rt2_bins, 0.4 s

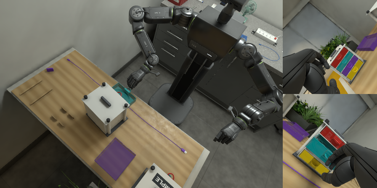R 569 -197 128, 50 -4 -87, 86 -7 50, 16, tips 12 25 104, 17 53 105, 3 53 105, -10 53 102, -24 56 92. L 602 326 257, 51 -3 -86, -81 32 -49, 15, tips 14 -20 90, 14 -59 92, 6 -36 62, -8 -34 55, -18 -32 50. Base. Camera 1060 100 1010, -47 -22 -85, -61 78 14

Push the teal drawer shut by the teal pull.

0 165 125 128 128 128 128 204 128 128 128 128 128 128 128 128 128 128 128 128 128 128 128 128 128 128 128 128 128 205 128 128 128 128 128 128 128 128 128 128 128 128 128 128 128 128 128 128
